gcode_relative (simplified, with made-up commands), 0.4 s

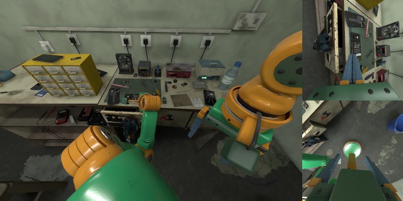R 277 20 220, 0 0 -100, 0 -100 0, 80. L 322 367 84, 26 67 -69, 50 52 69, 1. Camera 107 57 493, 48 48 -73, 71 -70 0

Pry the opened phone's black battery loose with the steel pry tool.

T1 G91 G1 X-0.2 Y-1.2 Z0.1
T2 G91 G1 X0.0 Y-0.1 Z-2.9 A2.0 B7.8 C-8.1 S0.0
